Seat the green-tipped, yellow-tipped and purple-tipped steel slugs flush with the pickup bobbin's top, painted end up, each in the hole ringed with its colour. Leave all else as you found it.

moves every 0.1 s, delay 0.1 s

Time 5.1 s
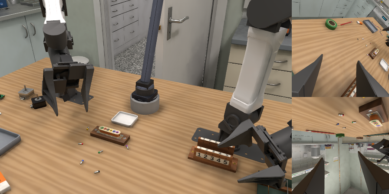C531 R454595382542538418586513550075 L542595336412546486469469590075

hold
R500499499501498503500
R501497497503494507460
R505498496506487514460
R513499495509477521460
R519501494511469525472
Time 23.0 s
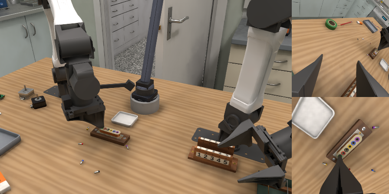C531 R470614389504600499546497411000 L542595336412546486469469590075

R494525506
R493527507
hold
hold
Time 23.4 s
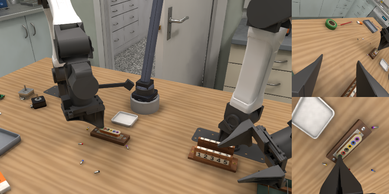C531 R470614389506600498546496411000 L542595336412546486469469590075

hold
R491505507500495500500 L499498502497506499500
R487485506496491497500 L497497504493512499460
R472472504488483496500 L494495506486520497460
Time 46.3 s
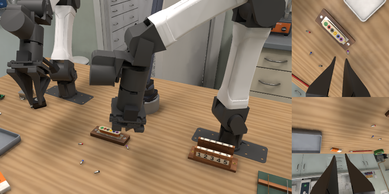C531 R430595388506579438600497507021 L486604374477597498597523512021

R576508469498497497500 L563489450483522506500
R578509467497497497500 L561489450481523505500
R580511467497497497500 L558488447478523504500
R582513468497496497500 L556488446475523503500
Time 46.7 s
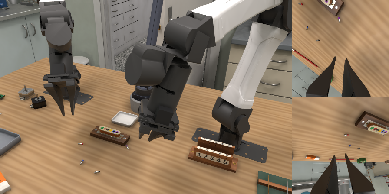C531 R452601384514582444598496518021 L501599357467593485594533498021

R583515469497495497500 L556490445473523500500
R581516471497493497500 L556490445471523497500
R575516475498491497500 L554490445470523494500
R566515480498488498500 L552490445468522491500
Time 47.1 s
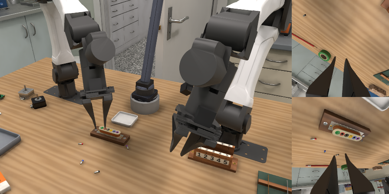C531 R475607378519583448596495526021 L518594340464587468593532481021

R552513484498489498500 L547491450468520487500
R538510488498491498500 L541493456469518484500
R525506491499493498500 L527494468474516485500
R517502493 L514495479479514487500
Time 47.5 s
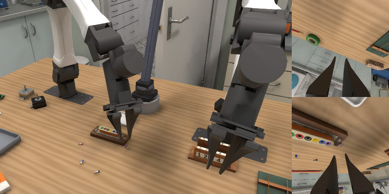C531 R490612375524584451593495535021 L534592326467580450592515464021

L506497486
hold
R511497495498497498500
R510498496 L502501497496502497500
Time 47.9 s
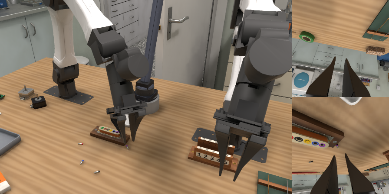C531 R492613374525584451593494537021 L537590321468574441588501453021

L501502498
R509499496
R505506496499499501500
R501513495500500503500
R499518496501501504500
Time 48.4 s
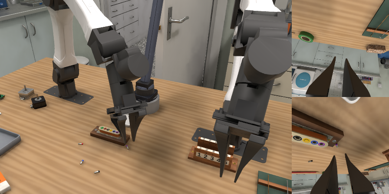C531 R492613374525583451593494537021 L537590321468574440588499452021

R499521497502501505500
R499518497
R499514497501500503500
hold
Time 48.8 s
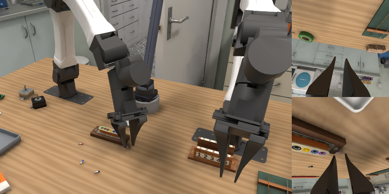C531 R491618374522586453593496537021 L537590321468574440588499452021

R501506496499500502500
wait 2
R500504498500500501486
R499502500
R498502501501500501500
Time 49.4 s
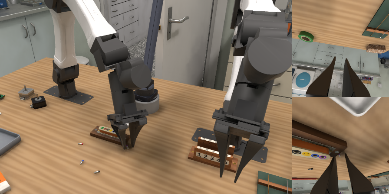C531 R491619374521586454593497537015 L537590321468574440588499452021

R498503502501500501495
hold
R498504503
hold
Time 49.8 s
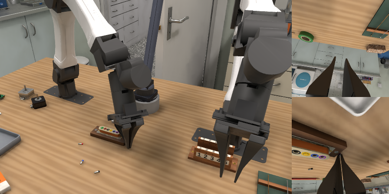C531 R491619374521586454593497537004 L537590321468574440588499452021

hold
R497487496500506500500
R497472488499514499500
R495468479501526500500
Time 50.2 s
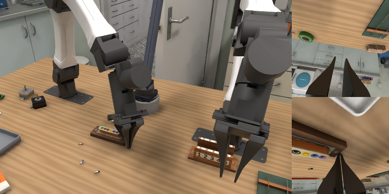C531 R491619374521586454593497537004 L537590321468574440588499452021

R494469469502537501500
R491482462502545501500
R484507466504549503500
R480533481507544506500
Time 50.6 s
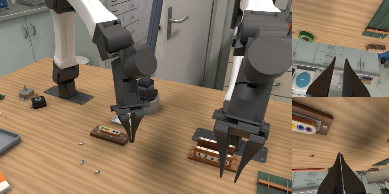C531 R494608366515584449598492516004 L537590321468574440588499452021

R482545496506535506500
R487540502504524505500
R492529502
R494521500
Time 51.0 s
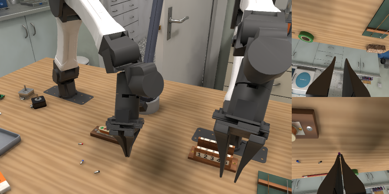C531 R491617362496588452598496483004 L537590321468574440588499452021

R495519500
R496520500
R497519500
R497517500
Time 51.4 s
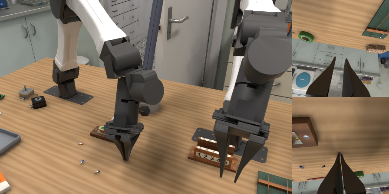C531 R490619362493588452597495477004 L537590321468574440588499452021

hold
hold
hold
R498508501500501501517
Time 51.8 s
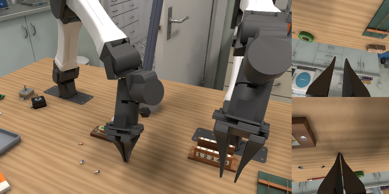C531 R490619361493587451597495477004 L537590321468574440588499452021

R500500499499500500500
R500493499499500500500
R500487498497501499500
R501483498496501498500
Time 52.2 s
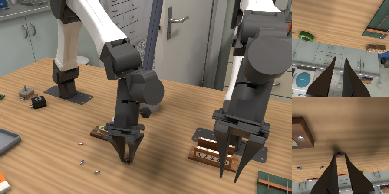C531 R491619361494587451597494477021 L537590321468574440588499452021

R501480498
hold
R501481498496501498500
hold
hold
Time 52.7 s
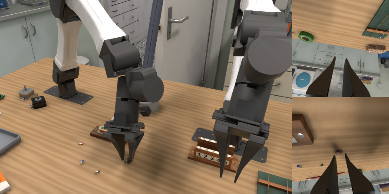C531 R491617361494586450597493477021 L537590321468574440588499452021

R501478498495501499500
R502470499492501500500
R503465501484502502500
R503465503475502503500
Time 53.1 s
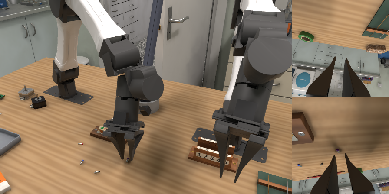C531 R491616361494585448597492477021 L537590321468574440588499452021

R502475505471503503500
R500490504472504503500
R498505498477505503500
R498513491482505502500
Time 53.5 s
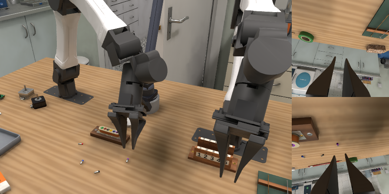C531 R491612365491574434598493480021 L537590321468574440588499452021

R500509489
hold
hold
R502503496496502500500
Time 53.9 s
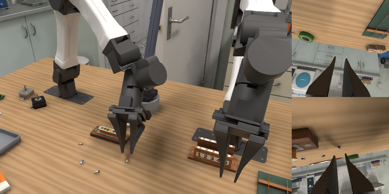C531 R491614363489567426597491477021 L537590321468574440588499452021

hold
hold
R503512501501500501500
R506518502503499500500
R505522503504498501500
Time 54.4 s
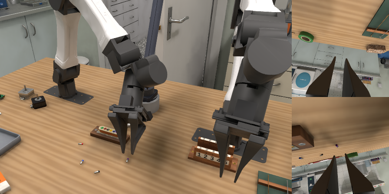C531 R491614362489566425597490477021 L537590321468574440588499452021

R505524503505498501500
R505521503504498501500
R504518502
R504514502503499500500
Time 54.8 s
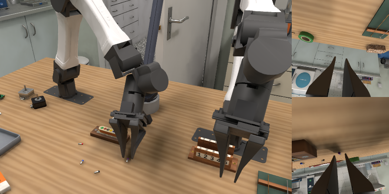C531 R491618363488568427597493477021 L537590321468574440588499452021

hold
hold
R502506501501499500486
R500503501501500501500
R499502501
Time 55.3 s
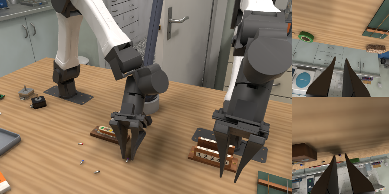C531 R491619363488568428597494477014 L537590321468574440588499452021

R499503502501500501495
R499504502
hold
R498505502
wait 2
R500492499504501498500
R500482496507502495500
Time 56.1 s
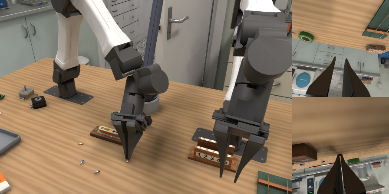C531 R491619363487568428597494477004 L537590321468574440588499452021

R498479500517502494500
R496478505527503492500
R492478512535504490500
R488483524543505489500
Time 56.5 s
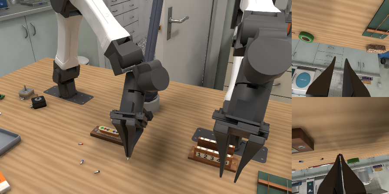C531 R491614361489573433597492476004 L537590321468574440588499452021

R485491536549506488500
R484498545552507486500
R484501550554508484500
R485499551553510481500
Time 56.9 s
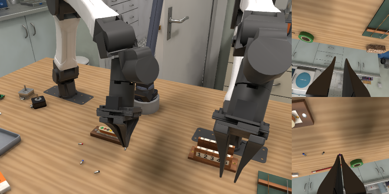C531 R489606361497590457594488468004 L537590321468574440588499452021

R489495548551513479500
R492493544548515477500
R494494543547518475500
R497496541545520474500
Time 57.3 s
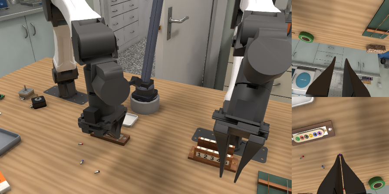C531 R483606370510599497588490454004 L537590321468574440588499452021

R500499534541521474500
R502503527536521474500
R504506521531519476500
R506507515526518479500
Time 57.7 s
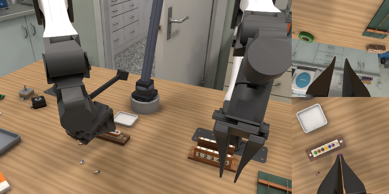C531 R480606378532591526577491437004 L537590321468574440588499452021

R506505509520515482500
R507505505514512486500
hold
hold
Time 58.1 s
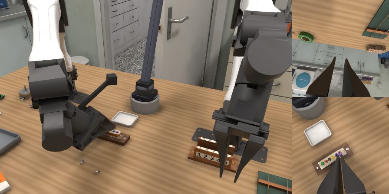C531 R480607382549578538566494425004 L537590321468574440588499452021

R504504498504504495500
hold
hold
hold
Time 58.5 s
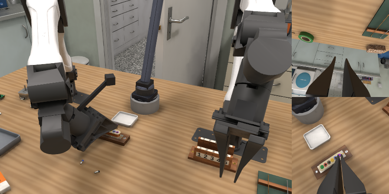C531 R481607382554575538564493424004 L537590321468574440588499452021

R501508503507502499500
R501511507511502500500
R501511508
hold
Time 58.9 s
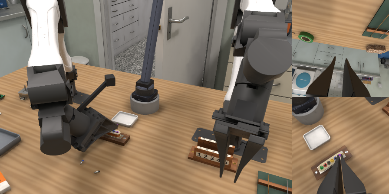C531 R481608383554574539564494423004 L537590321468574440588499452021

hold
hold
R498506506506500502500
R495509507506499504500
R495510507
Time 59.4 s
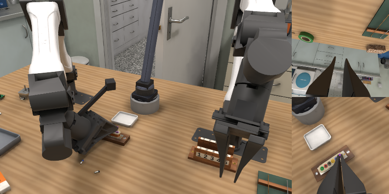C531 R481609383554573542564497423004 L537590321468574441588499452021

R495510506
hold
hold
hold
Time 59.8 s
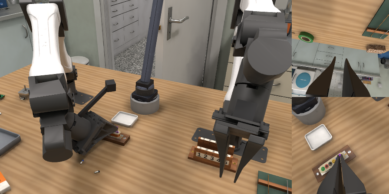C531 R481610384553573543564499424004 L537590321468574441588499452021

R497508500501499503500
R498508497498499502500
R498508496
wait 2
R499506496497500501500
R500505495497500500500
hold
R500504496
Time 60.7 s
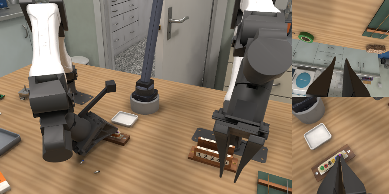C531 R481611384552574542565498424004 L537590321468574441588499452021

hold
hold
R499501500500500500500
R499499502502500501500
R499499503
hold
hold
R499498503503500501500
R499498504
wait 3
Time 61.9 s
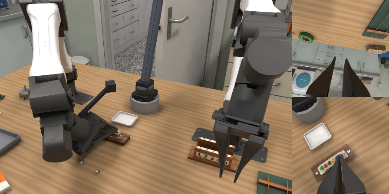C531 R481611384552574543565498424004 L537590321468574441588499452021

R499505503504500501500
R499510503505500501500
R500512503
R499512503
R498514502503499502500
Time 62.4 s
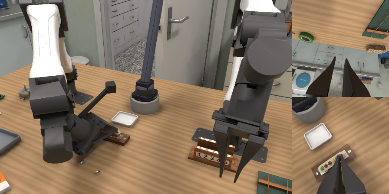C531 R481611384552573544565500424004 L537590321468574441588499452021

R496517501502499504500
R495518501
hold
R495517501502498504500
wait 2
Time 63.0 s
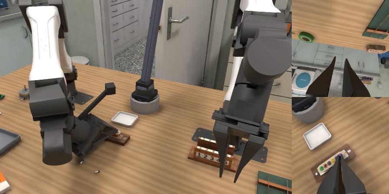C531 R481612384553573544564500423004 L537590321468574441588499452021

R498508500501499502500
R500501499500500500526
R500500499
hold
hold
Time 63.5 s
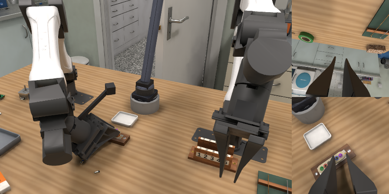C531 R481612384553572544564500423030 L537590321468574441588499452021

R500499500
R501493500
R501487500499499500500
R501482500
R501479500498499501500
R501479500495498506500
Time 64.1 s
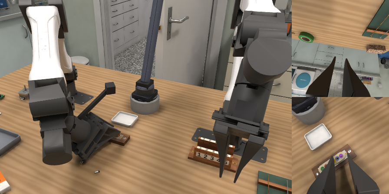C531 R481611384553572545564501423030 L537590321468574441588499452021

R501481501491496512500
R502485501484494520500
R503489500477494527500
R502493498472496531500
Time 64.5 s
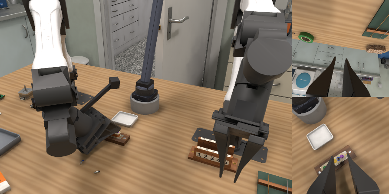C531 R482608385545578542567502426030 L537590321468574441588499452021

R500497494466499533500
R498501492465504531500
R495505492466507527485
R494507490470508521500
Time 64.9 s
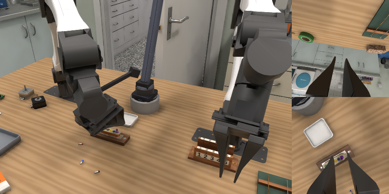C531 R484606387522595521571500429028 L537590321468574441588499452021

R494506487475508515483
R495504486481507510500
R497501486487506506500
hold
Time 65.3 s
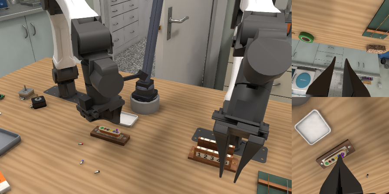C531 R483608386508600502568496426000 L537590321468574441588499452021

hold
hold
hold
R500506497498500502500
R499514497501500504500
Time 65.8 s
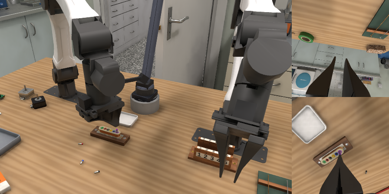C531 R482608384506600498566495425000 L537590321468574441588499452021

R498517497
R498519498502500504500
R498520499503500503500
R498518500502500501500
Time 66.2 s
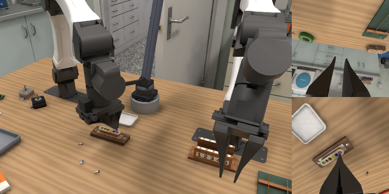C531 R482611384504600499566497425000 L537590321468574441588499452021

R497518501
R497520502
R496522503
R496521503
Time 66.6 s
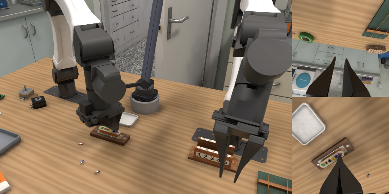C531 R482612384504600500566497425000 L537590321468574441588499452021

R494522503
R493523504
R493523505
R492525505502499502500
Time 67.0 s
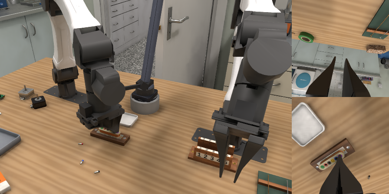C531 R482614384505600499565496425000 L537590321468574441588499452021

R491528506
R489530507
R488532508
R487535509
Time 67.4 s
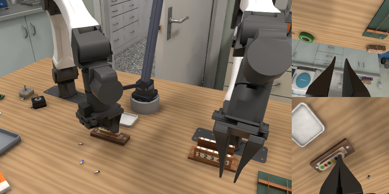C531 R482614384507600498565493425000 L537590321468574441588499452021

hold
hold
hold
R493509506501499501500
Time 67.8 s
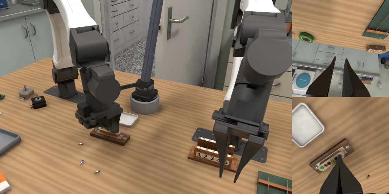C531 R482614384509599496565491425000 L537590321468574441588499452021

R497484505496500494500
R492468511490500489500
R485454520486500484500
R478444527480500480500
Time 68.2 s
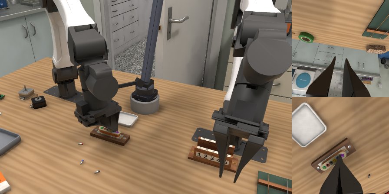C531 R480612386512599494565487425000 L537590321468574441588499452021

R475444530476500477540
R474454534475498478540
R475465536476497480540
R480475532478496483540
